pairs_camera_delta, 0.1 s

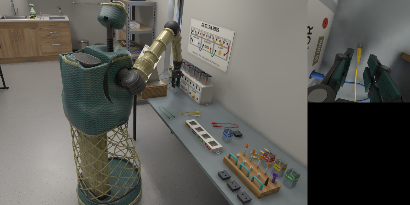R 209 -163 2234, -5 90 44, -89 16 -43, 32. Base. Camera 957, 5 -88 -46

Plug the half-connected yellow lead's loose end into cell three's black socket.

position x=-2 y=+3 z=+3 rotation rx=+1.5 ry=-2.0 rz=-0.3 | base forward=+0 left=+0 turn_left=+0.0
